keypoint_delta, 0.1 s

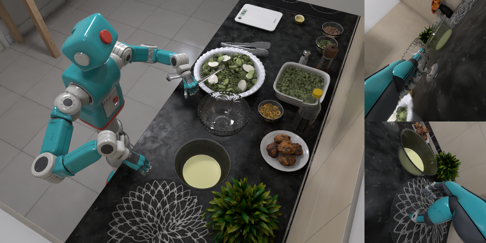R -178 900 454, 0 100 0, 97 0 -23, 41, tips 10 6 82, 14 56 82, 3 56 82, -8 56 81, -18 58 72. L 2 958 795, 23 88 -41, -34 47 82, 0, tips 43 -63 53, 16 -31 37, 3 -30 36, -8 -28 31, -20 -28 31. Camera 1936, -4 82 58, 100 4 0

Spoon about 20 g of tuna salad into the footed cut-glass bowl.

R500500500496500501504500499t500500500i500499500r500500500 L499500500502499500502499500t499500500i500497499m500497499r500499499l500498499
